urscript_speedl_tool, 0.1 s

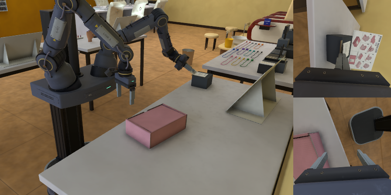R -89 509 1081, 0 100 1, -64 -1 77, 96. L 333 539 1620, 75 48 -45, 41 -88 -24, 0. Base. Camera 1409, 1 42 91, 100 -3 0

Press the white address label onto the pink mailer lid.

speedl(in_tool([-0.064, -0.208, -0.087, 0.00, 0.00, 1.58]), a=5) # right
rq_move(125) # right
speedl(in_tool([0.001, 0.118, -0.144, 0.00, 0.00, 0.00]), a=5) # left
rq_move(255) # left
set_base([0.000, 0.000, 0.00])
